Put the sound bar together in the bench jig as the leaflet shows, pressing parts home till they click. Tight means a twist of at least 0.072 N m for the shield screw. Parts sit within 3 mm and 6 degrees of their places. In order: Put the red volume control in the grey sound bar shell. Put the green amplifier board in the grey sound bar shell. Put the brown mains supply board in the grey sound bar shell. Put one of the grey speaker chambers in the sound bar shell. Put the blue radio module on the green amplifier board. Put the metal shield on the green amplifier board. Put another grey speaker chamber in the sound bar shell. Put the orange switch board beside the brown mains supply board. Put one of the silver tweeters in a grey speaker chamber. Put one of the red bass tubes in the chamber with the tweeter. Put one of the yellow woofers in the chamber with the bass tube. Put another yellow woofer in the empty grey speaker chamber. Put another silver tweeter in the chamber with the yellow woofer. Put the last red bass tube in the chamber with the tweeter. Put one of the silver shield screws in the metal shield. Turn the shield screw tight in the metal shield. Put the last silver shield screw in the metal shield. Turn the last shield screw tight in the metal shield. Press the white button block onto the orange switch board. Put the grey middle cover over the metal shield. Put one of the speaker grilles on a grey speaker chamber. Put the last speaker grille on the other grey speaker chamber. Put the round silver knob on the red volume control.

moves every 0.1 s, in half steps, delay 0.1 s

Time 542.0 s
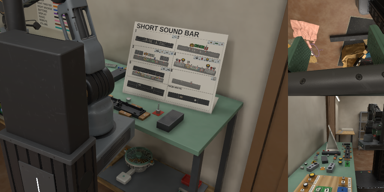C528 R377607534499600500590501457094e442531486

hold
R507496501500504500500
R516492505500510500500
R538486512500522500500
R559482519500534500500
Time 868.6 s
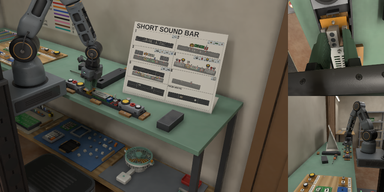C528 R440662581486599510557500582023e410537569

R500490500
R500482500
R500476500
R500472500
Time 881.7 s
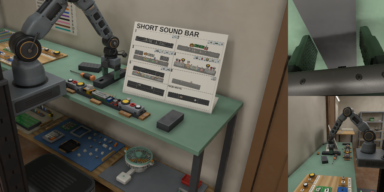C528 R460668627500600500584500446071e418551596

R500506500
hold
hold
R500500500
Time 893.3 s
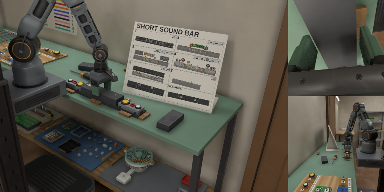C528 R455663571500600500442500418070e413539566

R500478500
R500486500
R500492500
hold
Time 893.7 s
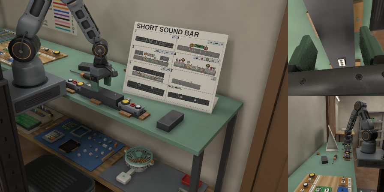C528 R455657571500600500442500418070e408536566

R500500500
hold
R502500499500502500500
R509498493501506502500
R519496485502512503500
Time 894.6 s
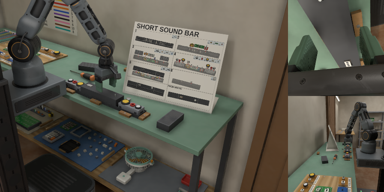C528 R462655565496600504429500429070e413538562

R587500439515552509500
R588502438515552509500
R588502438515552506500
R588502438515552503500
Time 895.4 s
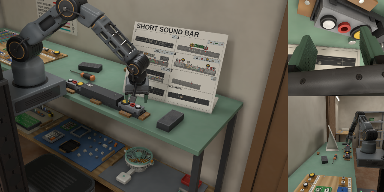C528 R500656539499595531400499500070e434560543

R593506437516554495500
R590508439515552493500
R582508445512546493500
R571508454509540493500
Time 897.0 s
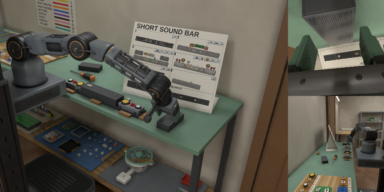C528 R533661519529587541418500557070e444593531

R505526506
R502524503
R500516500
R500510500
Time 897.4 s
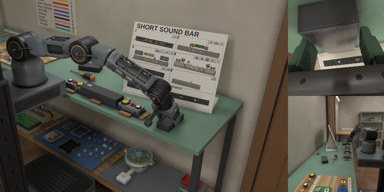C528 R534667520529587541418500557070e445597531

hold
R500502500
R500500500
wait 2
R500498500502500499460
R499498498502500499460
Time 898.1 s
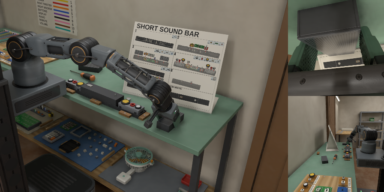C528 R534668520529587541418500558070e445598531

R499500498500500500460
hold
R500500500500500500460
R500500500500500500490
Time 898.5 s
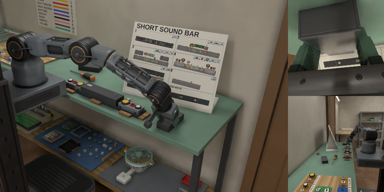C528 R534668520529586541418500558060e445598531

R500500500500500500490
R500500500500500500490
R498496501500498500500
R497490502500496500500
R488480504500488500500
R476470509500478500500
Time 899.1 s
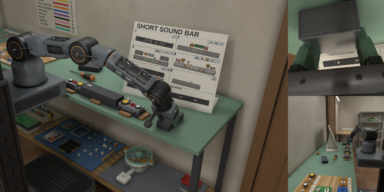C528 R533667520529586541417500556059e445597531

R460462514501464502500
R447458517501450502500
R438462518500442500500
R434468519500436500500
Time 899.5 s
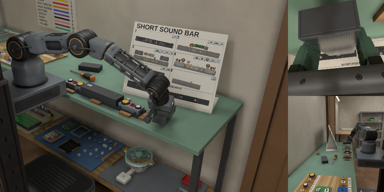C528 R526660523517586547406500534059e443589531

R432474521501436502500
R431478519501436502500
R431480519501434502500
R432482518500434500500
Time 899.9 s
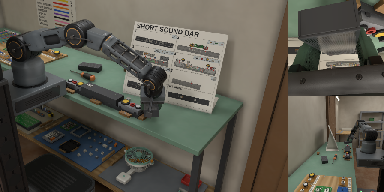C528 R511654527495586550401501488059e441580533

R431488516498434501500
R431490516500436503500
R437494514501440502500
R446498512500446500500
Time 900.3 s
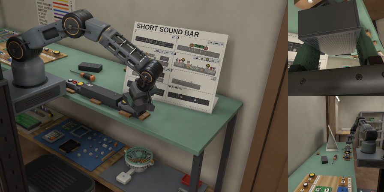C528 R498651530475587543414500448059e439572537

R458502508500458500500
R472504507501472502500
R485504504501486502500
R494502502500494500500
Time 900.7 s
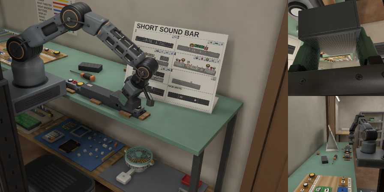C528 R487651532461587531439501421059e437566540

hold
hold
R504502505
R507502509498498501500
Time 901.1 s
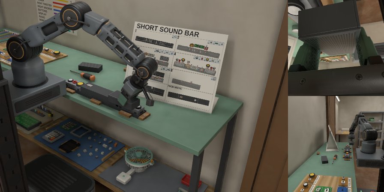C528 R487652532460587530441501419059e437566541

R515504519
R520508525
R525510531
R526508533
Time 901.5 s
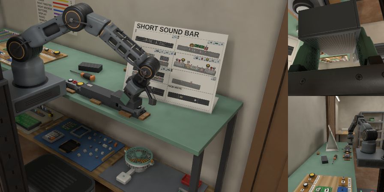C528 R489653536459586529442500418059e439568542

R521510529
R516510520
R509512511
R502516503
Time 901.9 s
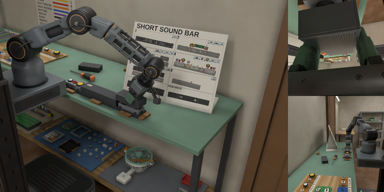C528 R494655542459586529442500418059e442572545

R498520501
R498522501
R498524501
R498522501
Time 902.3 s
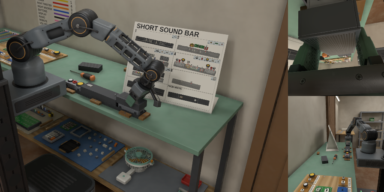C528 R494658543459586529442500419059e443574545

R500516500
R500514500
R500510500
R500506500
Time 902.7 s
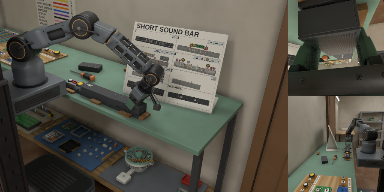C528 R494663543459586529442500419059e444576545

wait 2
R500506500
R500508500
R498512501
R497518502
R497524502
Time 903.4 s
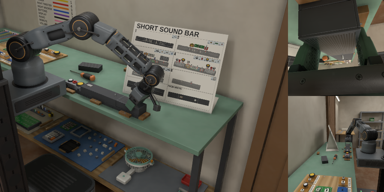C528 R494664543459587529442500419059e444577545

R495530504
R495534504500498500500
R495536504
R495534504
R497530502
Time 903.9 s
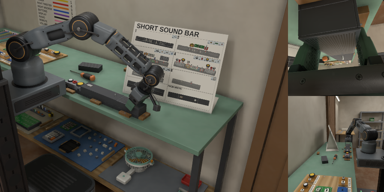C528 R494664543460587529442500419059e444577545

R497522502
R498514501
R500506500
R500498500
R500494500
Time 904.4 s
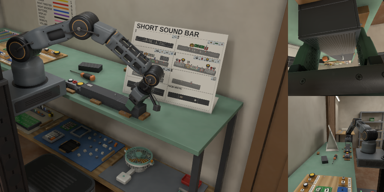C528 R494664543460587529442500419059e444576545

R502492499
hold
hold
hold
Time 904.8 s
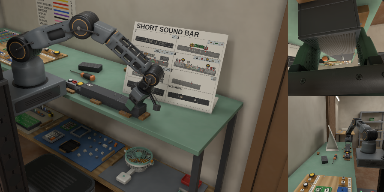C528 R494663543460587529442500418059e444576545

hold
R502496499
R502498499
R502500499
R502500499
R502500499500500500511
hold
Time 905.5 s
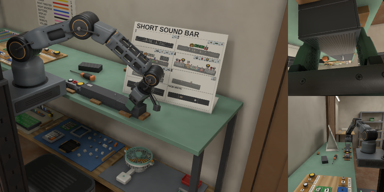C528 R494664543460587529442500419059e444576545

hold
hold
hold
hold
hold
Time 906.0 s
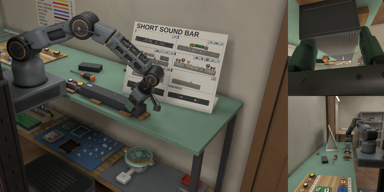C528 R494664543460587529442500418070e444576545

R500494500
R500486500
R500476500
R498468501
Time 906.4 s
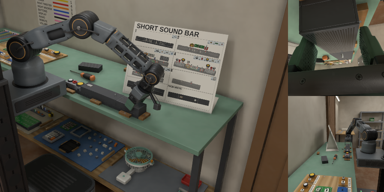C528 R494662543460587529442500418070e444576545

R500462500
R500462500
R500470500
R500482500
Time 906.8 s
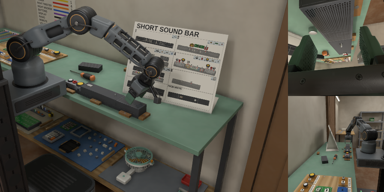C528 R494654543460587529442500418070e442571546

R500492500
hold
hold
hold
B496500500
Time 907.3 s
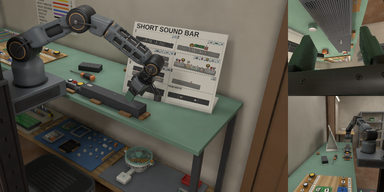C528 R494652543460587529442500418070e441570546

B484500500
B468500500
B455500500
B449500500
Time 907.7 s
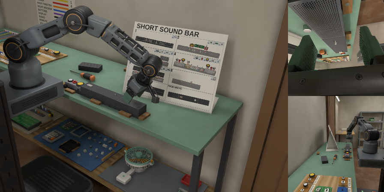C528 R492653540459587529442500418070e437570541

B451500500
B460500499
B475500499
hold
